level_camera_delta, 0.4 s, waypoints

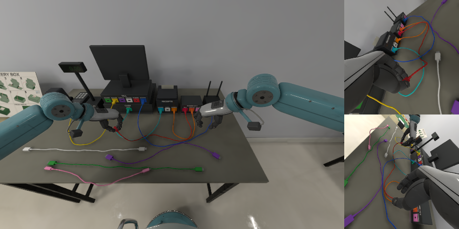R 137 365 297, 3 99 10, -94 -1 34, 24, tips 16 27 124, 21 66 126, 4 66 125. L -256 419 324, -3 100 4, -73 1 -68, 6, tips 15 -34 124, 21 -55 126, 4 -56 125. Base. Head 0 46. Camera 520, 0 71 70, 100 0 0

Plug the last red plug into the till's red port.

R499502504499500500501t501500500i500500500m501500501 L499502503499500500494t502481493i499513495m500506497 B569527500 E500500
